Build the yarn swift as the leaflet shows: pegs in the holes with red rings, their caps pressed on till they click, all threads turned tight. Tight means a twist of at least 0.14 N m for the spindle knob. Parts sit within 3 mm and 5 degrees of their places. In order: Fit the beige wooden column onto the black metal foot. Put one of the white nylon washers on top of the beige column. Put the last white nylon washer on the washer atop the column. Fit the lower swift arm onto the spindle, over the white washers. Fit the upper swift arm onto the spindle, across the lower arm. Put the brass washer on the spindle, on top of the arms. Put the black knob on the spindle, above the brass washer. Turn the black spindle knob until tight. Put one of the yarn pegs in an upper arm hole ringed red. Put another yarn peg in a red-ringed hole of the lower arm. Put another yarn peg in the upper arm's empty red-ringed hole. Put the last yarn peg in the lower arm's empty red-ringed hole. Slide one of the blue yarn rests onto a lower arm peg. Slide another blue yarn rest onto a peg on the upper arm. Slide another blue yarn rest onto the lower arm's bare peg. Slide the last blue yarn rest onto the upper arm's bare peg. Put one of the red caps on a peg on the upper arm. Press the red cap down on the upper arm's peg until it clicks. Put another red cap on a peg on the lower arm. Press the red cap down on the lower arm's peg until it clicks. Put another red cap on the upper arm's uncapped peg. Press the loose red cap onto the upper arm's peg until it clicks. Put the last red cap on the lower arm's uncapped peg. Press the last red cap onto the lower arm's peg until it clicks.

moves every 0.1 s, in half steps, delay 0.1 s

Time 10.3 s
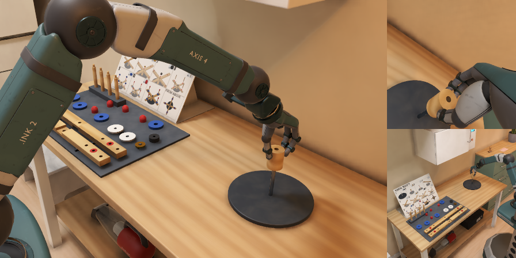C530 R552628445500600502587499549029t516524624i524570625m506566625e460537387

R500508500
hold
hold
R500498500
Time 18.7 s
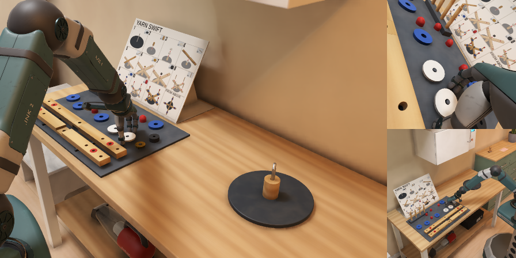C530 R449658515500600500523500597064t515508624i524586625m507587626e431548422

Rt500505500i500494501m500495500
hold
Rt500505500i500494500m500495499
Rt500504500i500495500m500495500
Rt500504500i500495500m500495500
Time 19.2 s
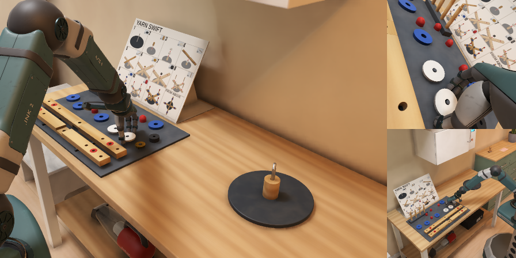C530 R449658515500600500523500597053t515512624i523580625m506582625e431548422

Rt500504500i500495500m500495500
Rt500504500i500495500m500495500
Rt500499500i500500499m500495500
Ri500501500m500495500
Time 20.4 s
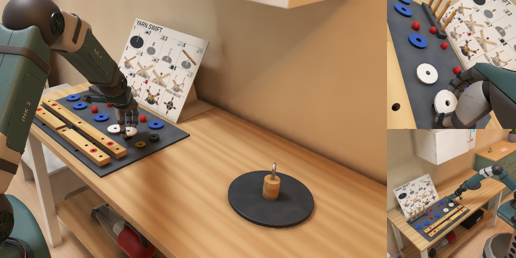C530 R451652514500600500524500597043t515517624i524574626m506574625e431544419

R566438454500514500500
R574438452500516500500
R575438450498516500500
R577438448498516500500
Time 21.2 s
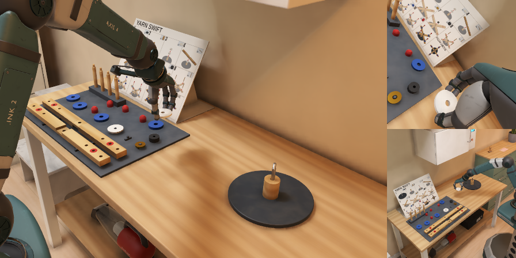C530 R482624493500600500547500588043t515516624i524574626m506574625e435531398

R579438448498518500500
R579440448498516500500
R577440448500516500500
R579446446500518500500
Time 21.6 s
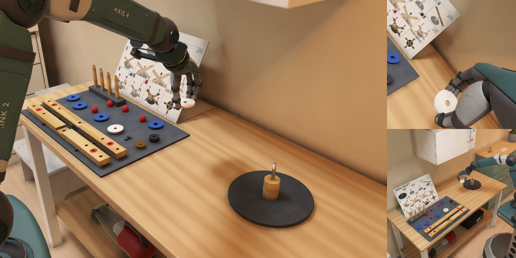C530 R498611482500600500558500581043t515516624i524574626m506574625e436527390

R585460441500518500500
R589476439500520500500
R591490437500520500500
R593498435498520500500
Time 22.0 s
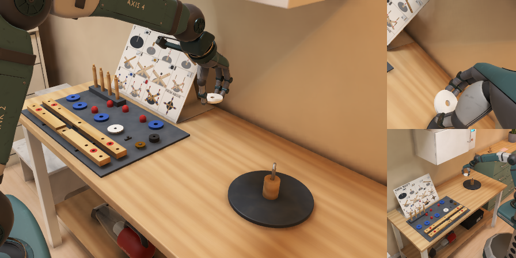C530 R513603472500600501568500573043t515516624i524574626m506574625e439527385

R595500437500520498500
R593500435500520498500
R593502435500518500500
R591510437500518500500
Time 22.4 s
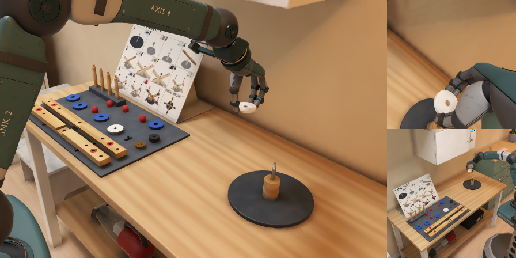C530 R535603457500600500580500561043t515516624i524574626m506574625e445528384

R587522439500516498500
R568542452500512498500
R537572472
R511586489500502500500
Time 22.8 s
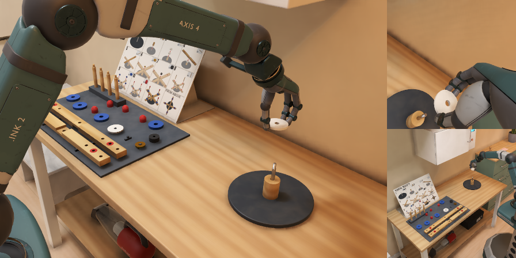C530 R551610447500600500586500552043t515516624i524574626m506574625e454532384

R502578496
R502552498
R500524498
hold
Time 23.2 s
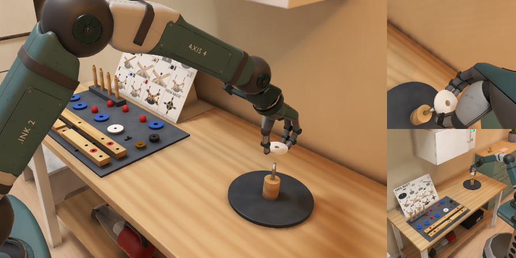C530 R551624446500600500586500551043t515516624i524574626m506574625e459536386

hold
hold
R502518502
R502534504502502500500
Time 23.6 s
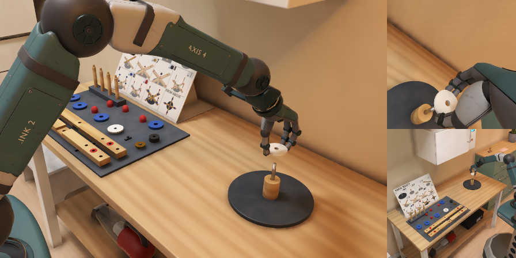C530 R551625446500600500586500551043t515516624i524574626m506574625e459536386

R502540504
R500532502
R500524500
R500518500
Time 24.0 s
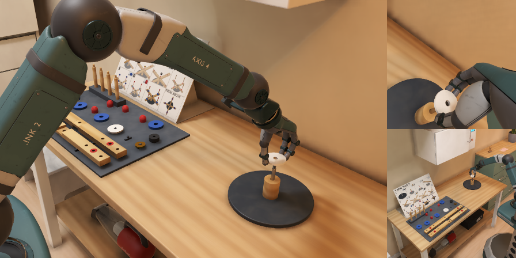C530 R551632447500600501586500551043t515516624i524574626m506574625e462538388

R500514500
R498514500
R500514500
R500514500
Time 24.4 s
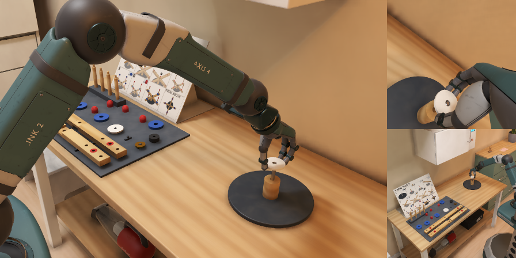C530 R551636447500600501586500551043t515516624i524574626m506574625e463539389

R500514500
R500514500
hold
hold
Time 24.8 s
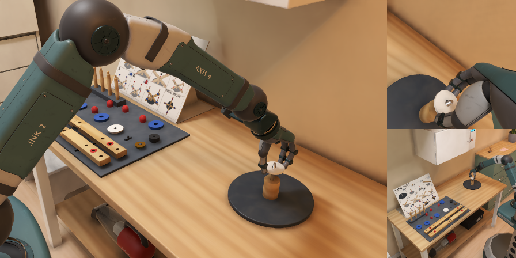C530 R551639447500600501586500551043t515516624i524574626m506574625e464540389

hold
R500518500
R500536500
R500538500
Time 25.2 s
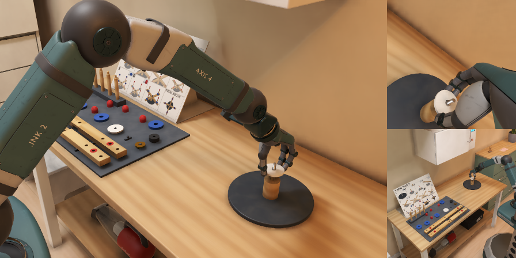C530 R551641447500600501586500551043t515516624i524574626m506574625e464541390

R500528498
R500516498
R500506500
hold
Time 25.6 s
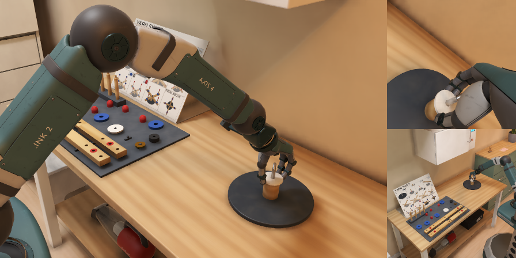C530 R551647446500600501586500551043t515516624i524574626m506574625e467543391

hold
Rt500510499i499494499m500495499
Rt500504500i500498500m500498500
Rt500499500i500501500m500501500
Rt500497500i500503500m500503500
Rt500495500i500505500m500505500
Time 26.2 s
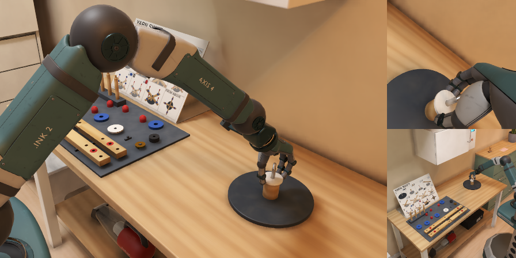C530 R551646447500600501586500551045t515515625i524575626m507575626e466543391

Rt500490500i500513500m500512500
Rt500493500i500510500m500510500
Rt500497500
Ri500501500
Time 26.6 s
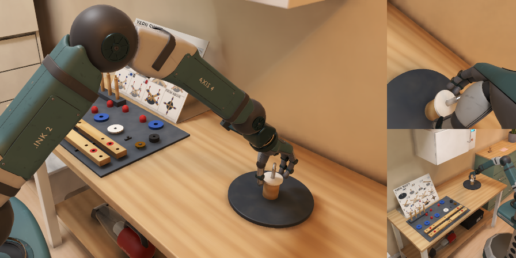C530 R551646447500600501586500551063t515507625i524586626m507585626e467543391

hold
R500494500i500499500
R500474500
R500450500
R500426500
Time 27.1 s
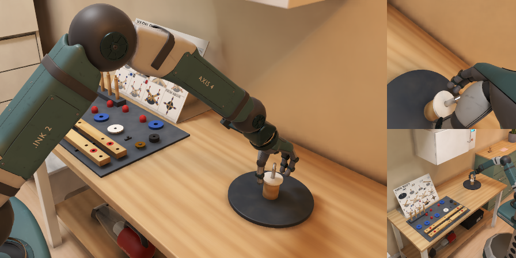C530 R552644447500600501586499551064t515507625i524586626m507587626e466542391

R500406500
R500396500
R498392500
R492394506500498500500
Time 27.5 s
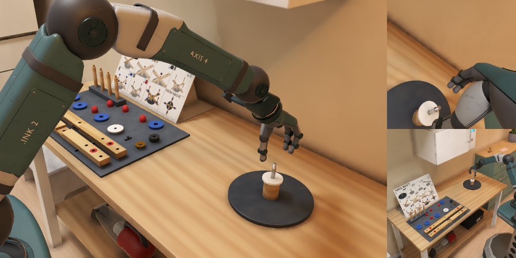C530 R551625447500600501586499551064t515507625i524586626m507587626e459536387

R479402515500496500500
R452430533500490502500
R427458552498484502500
R415482563498482500500
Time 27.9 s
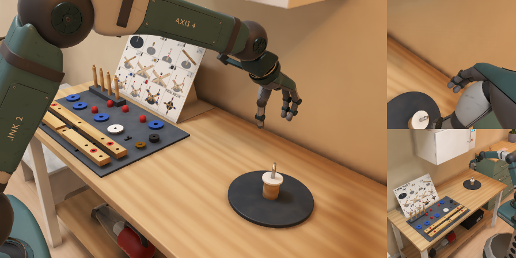C530 R546605450500600501584499554064t515507625i524586626m507587626e452531384

R411494565500480500500
R409502567500480500500
R407506567500480500500
R409508567500480500500
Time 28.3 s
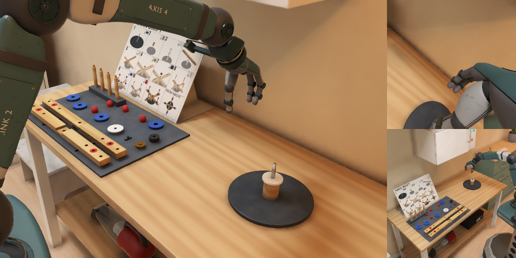C530 R528603463500600500575500566064t515507625i524586626m507587626e444528385

R409514567500480502500
R409520567500480502500
R409524567500478500500
R409528565500478500500
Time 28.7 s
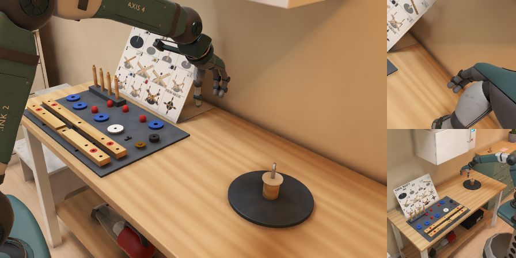C530 R509606477500600500565500576064t515507625i524586626m507587626e439527388

R409532565500480500500
R411534565500480502500
R411538563500480502500
R413540563502482500500
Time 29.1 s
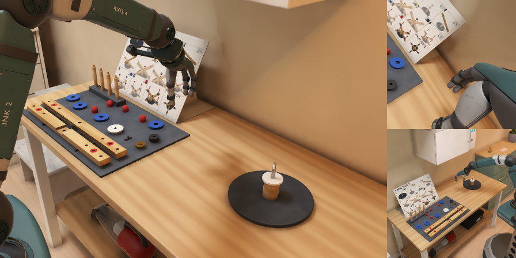C530 R490613491500600500552500586064t515507625i524586626m507587626e436529393

R413540561502482500500
R413538561500480500500
R413538561500480500500
R411540561502482500500
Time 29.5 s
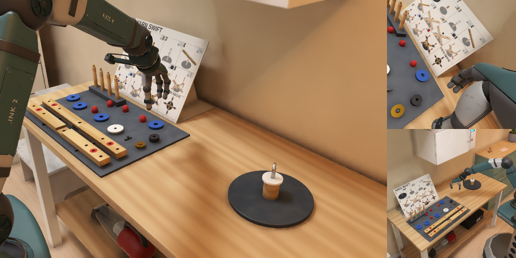C530 R474620502500600500540500592064t515507625i524586626m507587626e433532401

R413540561502484500500
R413540561500484500500
R415540561500484500500
R419546556502484500500
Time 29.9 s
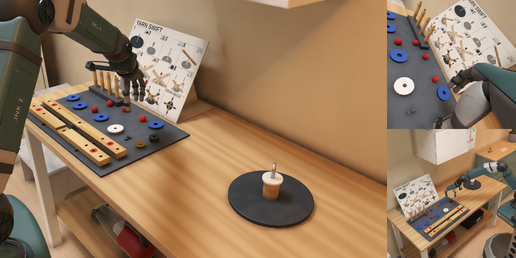C530 R454630517500600500526500597064t515507625i524586626m507587626e430538412

R428554548502486500500
R448560535
R469558520500496502500
R484536509
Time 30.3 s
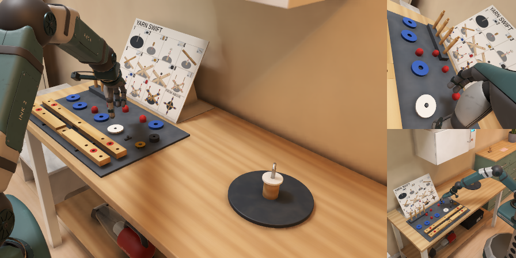C530 R440641527500600500516500599064t515507625i524586626m507587626e426546422

R494512502502498500500
hold
hold
R500520500
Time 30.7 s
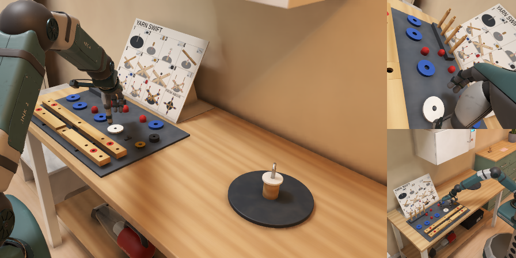C530 R438646528500600500515500599064t515507625i524586626m507587626e426548424

R500538500
R500546500
R500540498
R500532498
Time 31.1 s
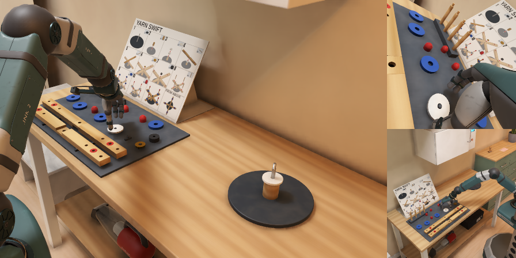C530 R438653528500600500515500599064t515507625i524586626m507587626e426551426

R500524500
R500514500
hold
hold
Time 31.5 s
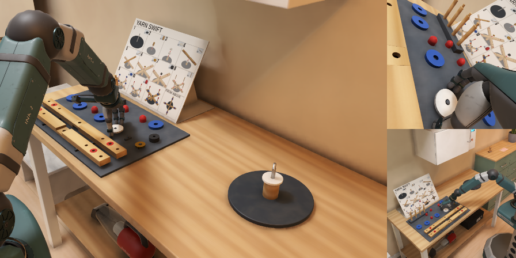C530 R438658528500600500515500599064t515507625i524586626m507587626e426554428

Rt500504500i500496500m500495500
hold
Rt500504500m500495500
Rt500504500i500496500m500495500
Rt500504500i500496500m500494500
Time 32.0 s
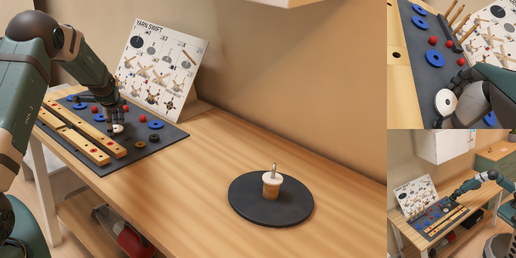C530 R438658528500600500515500599057t515511625i524583626m507582626e426554428

Rt500504500i500495500m500494500
Rt500504500i500494500m500494500
Rt500504500i500494500m500494500
Rt500499500i500494500m500499500
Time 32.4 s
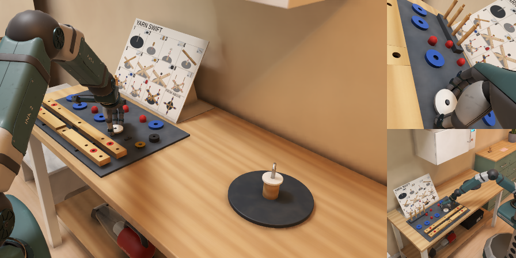C530 R438658528500600500515500599047t515514625i524577626m506576626e426554428

Rt500502499i500498499m500498499
Rt500508499i499497499m500496498
Rt501514498i499495499m500493498
R500496498t501514498i499494499
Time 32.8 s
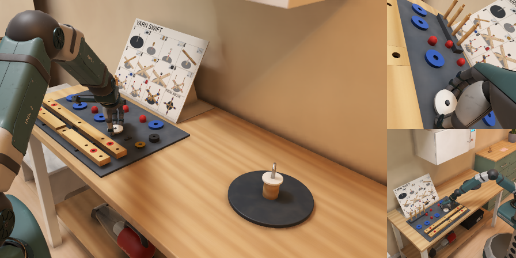C530 R438658528500600500515500599045t515514624i524575626m506575626e426554428

R502480498t501514498i499493499m500492498
R510460493500502500500
R529448478500506500500
R550444463500510500500
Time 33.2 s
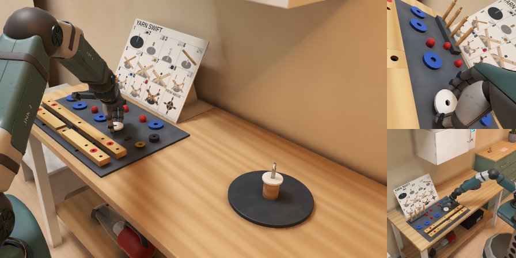C530 R438654527500600500515500599043t515516624i524574625m507574625e426551426

R566444452500512500500
R575444448498514500500
R579448444498516500500
R579450442498516500500
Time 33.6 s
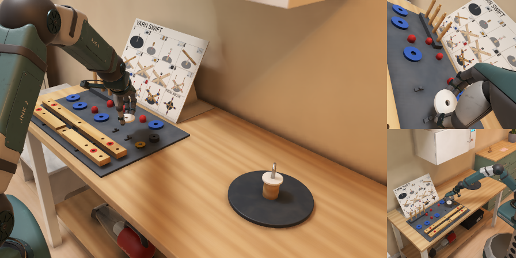C530 R451642518500600501524499597043t515516624i524574625m507574625e430542417

R581448444500516500500
R581448444500518500500
R581448444498518500500
R581448444498516500500
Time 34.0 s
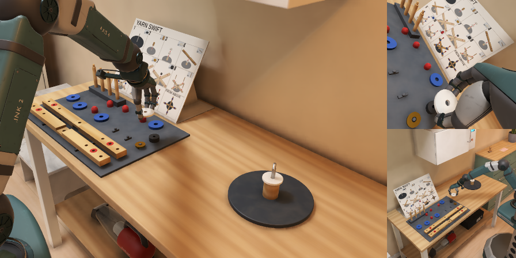C530 R468631506500600501537499593043t515516624i524574625m507574625e433535406

R583448442500518500500
R583448442500518500500
R581448442498518500500
R581450442498518500500
